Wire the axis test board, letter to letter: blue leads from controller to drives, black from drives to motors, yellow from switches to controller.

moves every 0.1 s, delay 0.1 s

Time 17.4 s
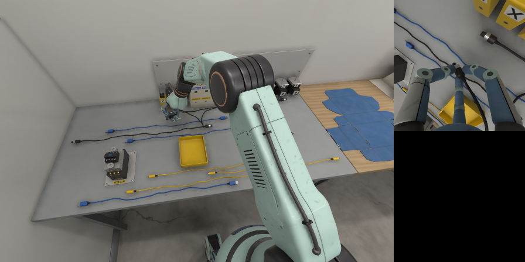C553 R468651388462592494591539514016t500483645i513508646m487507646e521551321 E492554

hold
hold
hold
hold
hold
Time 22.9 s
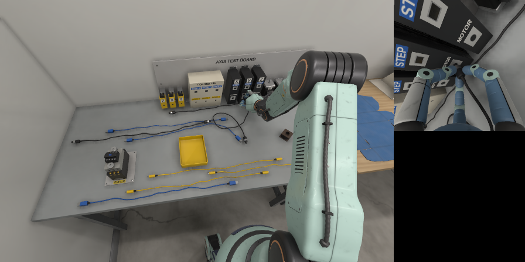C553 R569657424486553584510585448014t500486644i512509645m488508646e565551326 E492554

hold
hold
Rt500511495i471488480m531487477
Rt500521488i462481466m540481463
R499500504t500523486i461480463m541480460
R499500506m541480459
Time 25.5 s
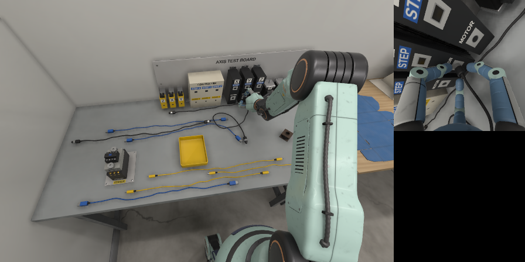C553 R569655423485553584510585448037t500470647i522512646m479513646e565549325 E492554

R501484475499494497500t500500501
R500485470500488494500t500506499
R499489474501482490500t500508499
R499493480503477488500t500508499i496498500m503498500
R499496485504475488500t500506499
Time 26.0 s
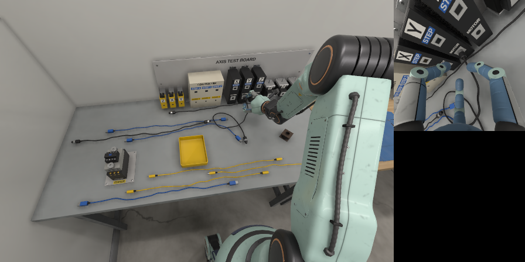C553 R568648410473554580535583456034t500475647i521512647m479512646e569540318 E492554

R499497487504474489500t500504499i496497499m504497499
R499498489504474489500t500515494i483490491m517490491
R499498490505475489500t500505498i493496497m506496497
R499498490505475489500t500513494i483491491m516491491
R499498490504475489500t500493503i509505505m491505505
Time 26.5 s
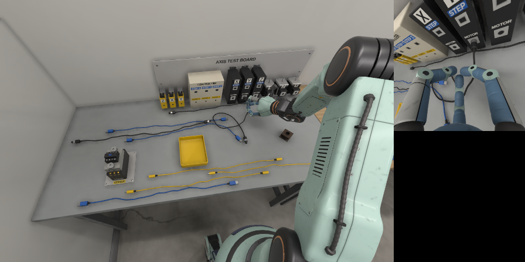C553 R567647403450557566567574487006t500487643i508505641m492505641e575541316 E492554

R499498490504475489500
R499498490505475489500
R498498491504474489500t500497502
R498498492503475488500
R498499492503475488500
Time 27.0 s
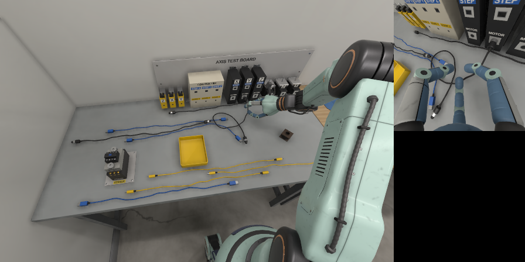C553 R566646397437565543578557527025t500480647i518510647m482510646e578542317 E492554

R497498492503475488500
R497498492502474488500
R497498492502475488500
R497499492501476488500
R497499492501475488500
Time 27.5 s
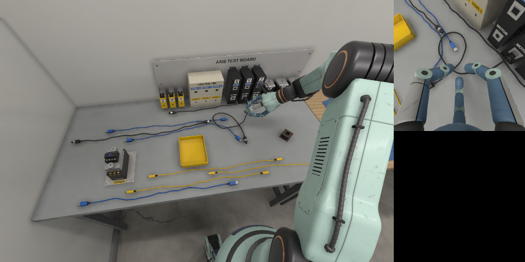C553 R564646392440578516566538565025t500480647i518510647m482510646e575543318 E492554

R497499492500475488500
R497499492499475487500
R496499493498475487500
R496499493498476487500
R496500492497476486500
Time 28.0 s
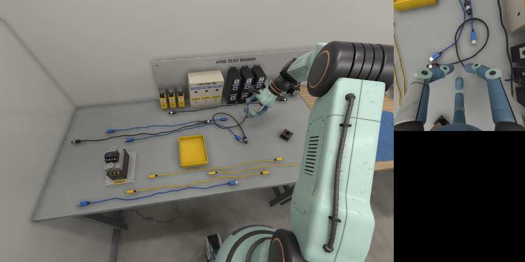C553 R563646386459591490537526589025t500480647i518510647m482510646e568544321 E492554

R496500491496476487500
R495501490495476487500
R495501489494476487500
R494502486493477487500
R494505482492479488500
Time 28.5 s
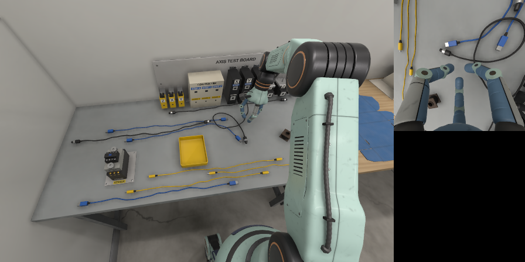C553 R562646380492595470501531595025t500480647i518510647m482510646e557545323 E492554

R494513478493486492500
R495520477494494497500
R497521484496498499500
R499518492
R499511497
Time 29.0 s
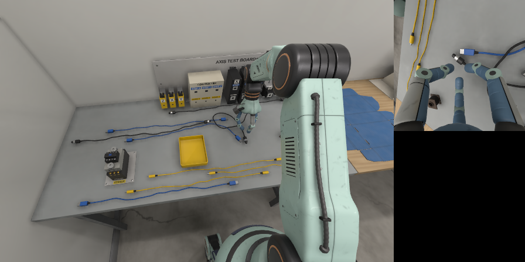C553 R560655370503592461491539592025t500480647i518510647m482510646e553547325 E492554

R500504499500500500500
hold
hold
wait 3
R500504499500503500500
R501509497500507500500
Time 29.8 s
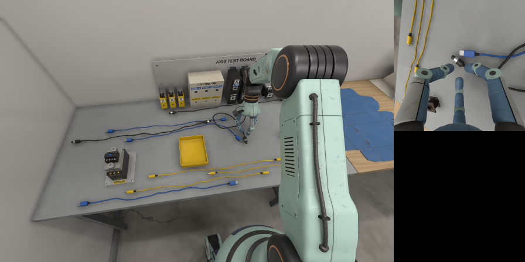C553 R560656370503592461492539592025t500480647i518510647m482510646e553547325 E492554

R501513495500508500500
R501514495501507500500
R500512495500505499500
R500510496500502500500
R500507498
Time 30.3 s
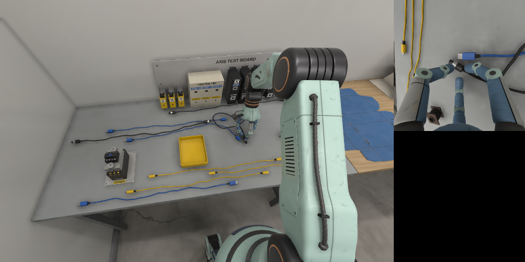C553 R560663368499592461503539592025t500480647i518510647m482510646e554549326 E492554

R500505499
R500503500
hold
hold
R500502498
R500502496
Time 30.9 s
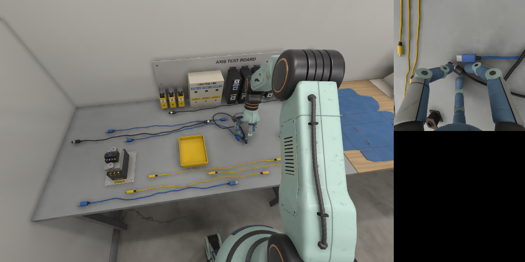C553 R560665367499592461502539592025t500480647i518510647m482510646e555550326 E492554

R500502495
R501502495t500499500
R501502496
R501502497i496498500m504498500
R500502497
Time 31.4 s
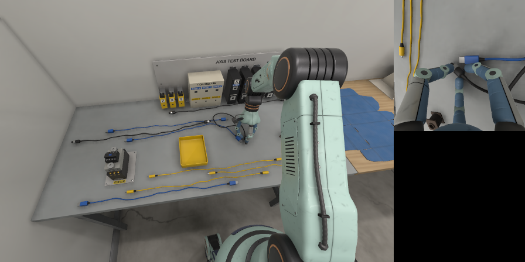C553 R560665365499592461502539592025t500480646i518510647m482510646e555549326 E492554

R500501497i495498500m504498500
R500501497i495497500m504498500
R501501497t500501500i497499499m502499499
Rt500504499i494496497m506497497
R500501499t500508497i490495494m510495495
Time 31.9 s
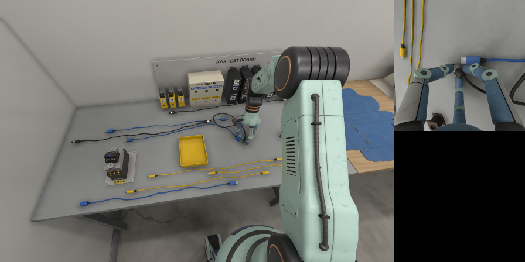C553 R560665364499592461502539592020t500479646i514508647m485508647e555548325 E492554

Ri489494493m511494494
hold
R500498500t500507497
R500496500i490495495
R500494500
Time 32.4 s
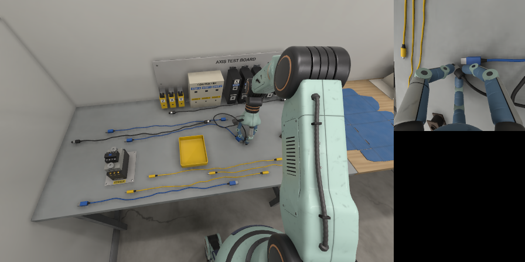C553 R560665364499592461502539592017t500482645i513506646m486507646e555547325 E492554

R500492500t500503499i494498498m507498497
R500489500
R500487500i493498497
R500485500m507497497
R500484500
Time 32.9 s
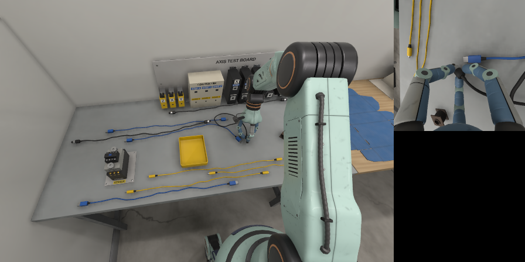C553 R560659364499592461502539592017t500482645i514507646m486508646e554544322 E492554

R500486500
R500489500
hold
R500499500
hold
